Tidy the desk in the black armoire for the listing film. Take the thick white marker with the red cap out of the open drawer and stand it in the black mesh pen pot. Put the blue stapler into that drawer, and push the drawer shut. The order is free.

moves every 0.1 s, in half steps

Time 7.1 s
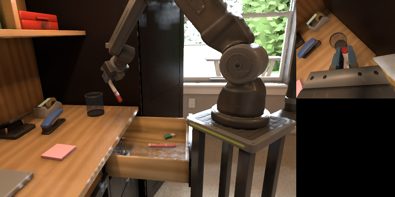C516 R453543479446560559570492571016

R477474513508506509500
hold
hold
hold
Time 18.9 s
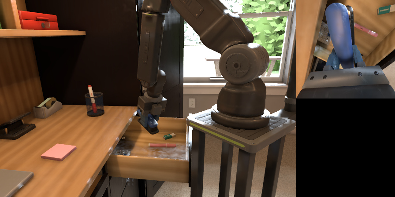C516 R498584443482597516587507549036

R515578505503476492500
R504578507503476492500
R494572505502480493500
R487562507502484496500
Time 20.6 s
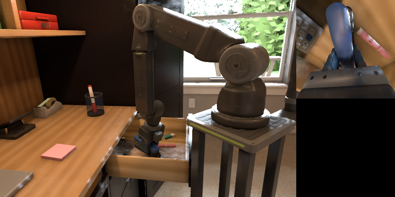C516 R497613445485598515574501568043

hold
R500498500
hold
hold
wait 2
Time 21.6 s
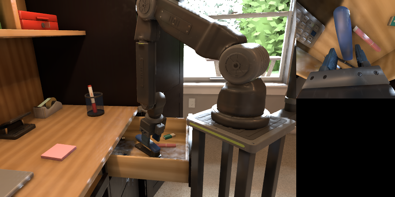C516 R501603445485598516572500570054

R572434513504480504500
R588446517505476506500
R598458516504474507500
R601468513502472509500
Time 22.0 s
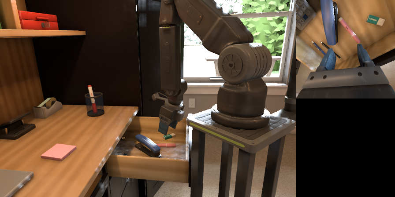C516 R519592449478596515558501581060

R604478510502470511500
R606488506504470513500
R603500497505470514500
R600514490506470516500
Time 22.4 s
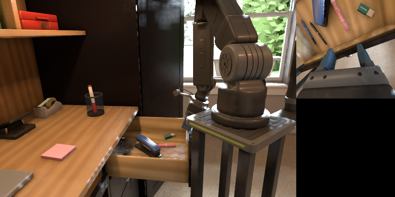C516 R538590450467594512541503591060

R590528483509470516500
R574540481509472516500
R542552481508476514500
R506558486507482513500
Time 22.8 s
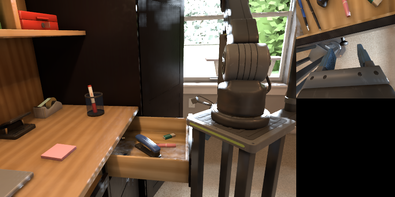C516 R553600445453588509520501598060

R473546495504490507500
R456526505
R449510509501500504500
R447504510501500507500
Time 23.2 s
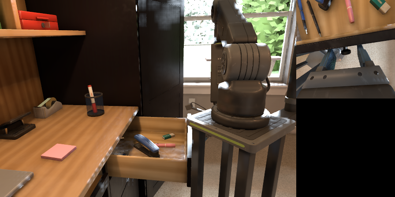C516 R545605446449585509517500598060

R433502513502500511500
R419502515504500516500
R403502518503500519500
R393502519503500521500
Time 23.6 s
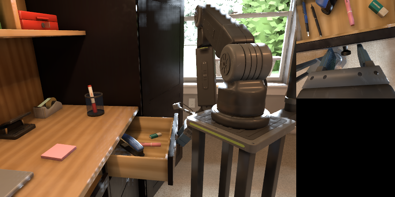C516 R530605449441580511518500598060

R387502522505500523500
R387502522505500523500
R389502521503500521500
R389502521503500521500
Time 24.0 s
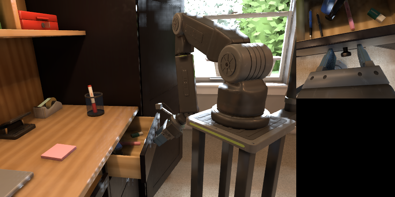C516 R503606453428568513518500598060

R396502520503500521500
R403500518505500520500
R414500516504500516500
R423500514502500514500
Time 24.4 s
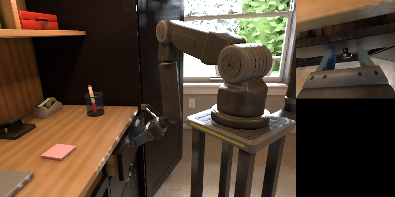C516 R484606457419557514517500598060

R437500511501500513500
R447500510502500511500
R459500508502500509500
R467500506501500507500
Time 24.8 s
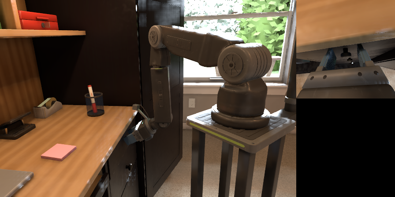C516 R473606459415551515517500598060

R483502502
hold
hold
R523494495501500499534
R549486491
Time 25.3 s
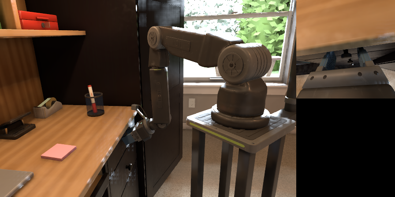C516 R473606459415550515517500598060

R576478488
R588472484
R588472484
R579474485
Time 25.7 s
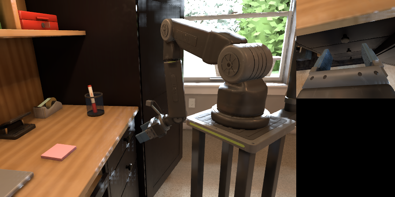C516 R490600456415550516518500598086

R556482490
R534490493
R516496496
hold
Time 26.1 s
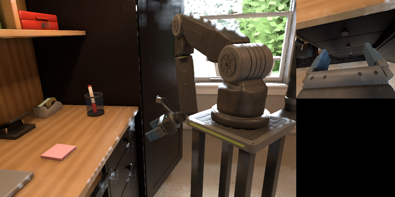C516 R499597454415550515518500598094

hold
R500500500
hold
hold
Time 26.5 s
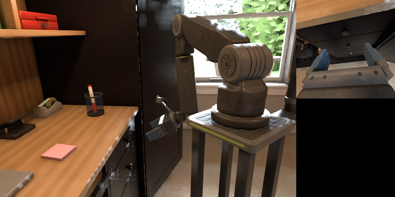C516 R499597454415550515517500598094

hold
hold
hold
hold
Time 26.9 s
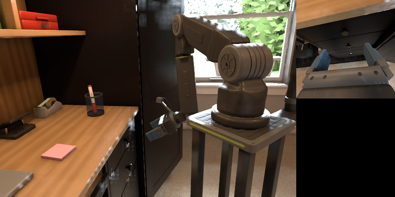C516 R499597454415550515517500598094

done
